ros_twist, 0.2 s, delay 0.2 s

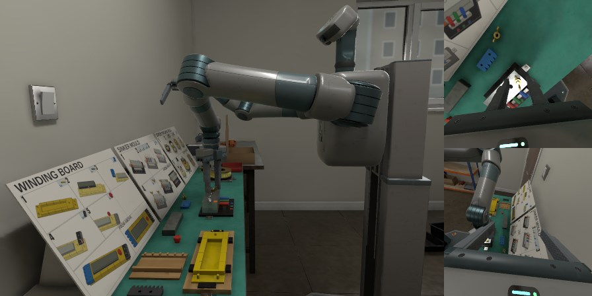R 701 -118 1193, 2 82 -57, 100 4 8, 128. L 535 -23 845, -1 0 -100, -50 -86 0, 47. Camera 269 1053 1181, 20 -97 -16, -98 -20 -3

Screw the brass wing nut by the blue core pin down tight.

right_twist: {linear: {x: 0.000, y: 0.000, z: 0.000}, angular: {x: 0.00, y: 0.00, z: 0.00}}
right_gripper: {position: 0.128}
left_twist: {linear: {x: 0.000, y: 0.000, z: 0.000}, angular: {x: 0.02, y: -0.03, z: 0.00}}
left_gripper: {position: 0.009}
